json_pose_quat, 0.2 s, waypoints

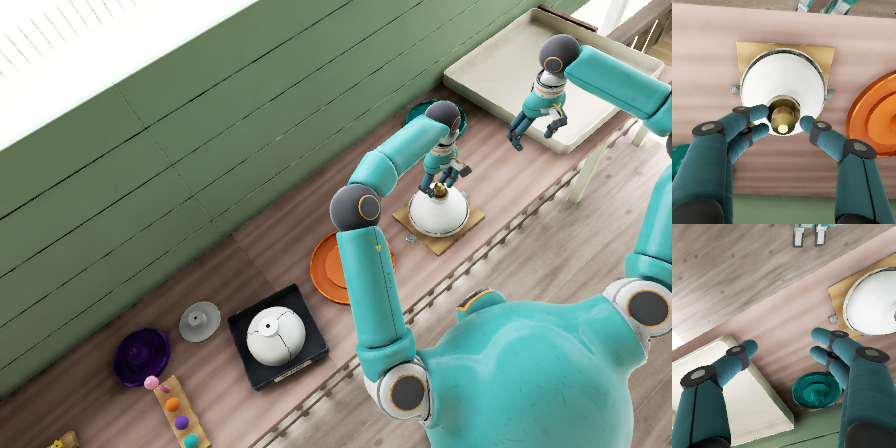R 477 -256 1203, 1 0 -100, 0 100 0, 59, tips 0 -39 146, 12 38 147, -12 37 147. L 473 -21 1128, 0 0 -100, -41 91 0, 33, tips 0 26 145, 12 -25 146, -12 -24 146. Base. Camera -166 259 2051, 56 0 -83, -24 -96 -16
{"right": {"position": [0.477, -0.256, 1.203], "rotation": [0.003, 0.000, 1.000, 0.002], "gripper": 0.059, "thumb": [0.000, -0.039, 0.146], "index": [0.012, 0.038, 0.147], "middle": [-0.012, 0.037, 0.147]}, "left": {"position": [0.473, -0.021, 1.128], "rotation": [0.001, 0.212, -0.977, 0.000], "gripper": 0.033, "thumb": [0.000, 0.026, 0.145], "index": [0.012, -0.025, 0.146], "middle": [-0.012, -0.024, 0.146]}, "base": [0.000, 0.000, 0.000]}

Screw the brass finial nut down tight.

{"right": {"position": [0.476, -0.256, 1.203], "rotation": [0.000, 0.000, 1.000, 0.000], "index": [0.012, 0.037, 0.147], "middle": [-0.012, 0.038, 0.147]}, "left": {"position": [0.473, -0.022, 1.129], "rotation": [0.001, 0.208, -0.978, 0.001], "gripper": 0.026, "thumb": [0.000, 0.022, 0.145], "index": [0.012, -0.021, 0.146], "middle": [-0.012, -0.020, 0.146]}}
